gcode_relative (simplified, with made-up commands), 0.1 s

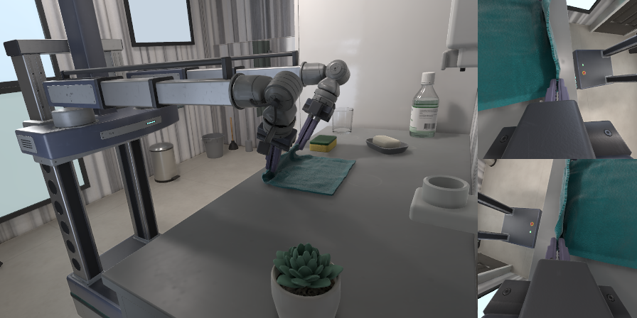R 776 -82 909, -36 40 -84, 93 10 -35, 4. L 772 109 908, -34 -41 -84, -93 5 35, 3. Camera 1125 -721 1183, -54 77 -32, 83 55 -8

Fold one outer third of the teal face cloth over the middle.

T1 G91 G1 X15.3 Y0.5 Z-5.2 A-2.8 B-0.6 C0.6 S0.0
T2 G91 G1 X15.5 Y-0.1 Z-5.3 A2.5 B0.1 C-0.5 S0.0
